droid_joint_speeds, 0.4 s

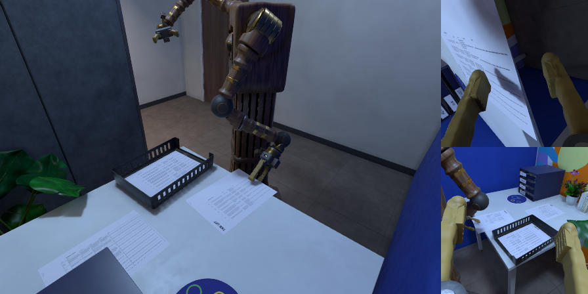R joints 126 29 19 92 48 -79 58, 461 -107 1237, -22 97 -7, 95 20 -22, 100. L joints 35 10 -6 100 21 104 132, 58 432 748, 58 50 -64, -49 -42 -77, 60. Torso joints 538. Camera 242 1191 1386, -4 -85 -53, -100 4 1

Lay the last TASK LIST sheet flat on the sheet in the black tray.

[0.00, 0.00, 0.00, 0.00, 0.00, 0.00, 0.00, 0.00, -0.05, -0.01, 0.03, -0.06, 0.19, 0.17, 0.03, 0.40, -0.001]
